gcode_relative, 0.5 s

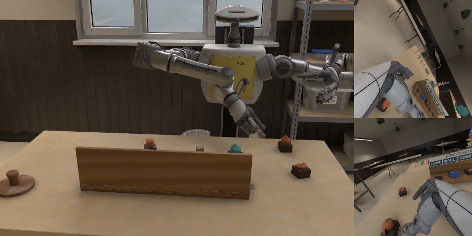R 591 129 89, 6 76 -65, 100 -8 -1, 45, tips 12 8 134, 17 93 135, 7 47 80, -11 43 71. L 536 290 258, 48 -88 -6, -79 -46 41, 104, tips 9 10 133, 25 -112 135, 6 -113 135, -11 -113 131. Base. Camera 1819 17 601, -92 -16 -36, -17 99 -1

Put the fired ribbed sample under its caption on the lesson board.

T1 G91 G1 X-18.2 Y36.4 Z-30.0 A0.1 B-0.4 C11.2 S45.2
T2 G91 G1 X0.2 Y0.0 Z-0.1
